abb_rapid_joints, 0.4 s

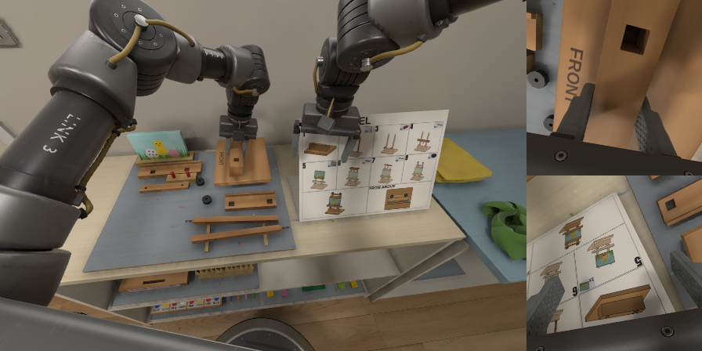R joints 138 -1 -138 96 -37 43 -172, 523 -67 976, 0 0 -100, 0 100 0, 110. L joints 112 2 -135 66 -69 34 -16, 628 184 865, -4 18 -98, 26 -95 -18, 40. Torso joints 604. Camera 130 13 1300, 68 11 -73, 15 -99 0
T_ROB_R: MoveAbsJ [138.1,-1.3,-137.9,96.3,-36.7,43.2,-172.5], vmax, fine, tool0;
T_ROB_R: g_MoveTo 110.0;
T_ROB_L: MoveAbsJ [112.2,2.1,-134.6,66.3,-69.4,34.4,-15.6], vmax, fine, tool0;
T_ROB_L: g_MoveTo 39.8;
Set_torso [604.4];

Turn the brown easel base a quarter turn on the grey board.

T_ROB_R: MoveAbsJ [138.3,-1.2,-137.8,96.6,-36.7,43.0,-172.3], vmax, fine, tool0;
T_ROB_L: MoveAbsJ [108.5,2.5,-134.2,66.1,-67.5,31.7,-14.5], vmax, fine, tool0;
T_ROB_L: g_MoveTo 0.9;
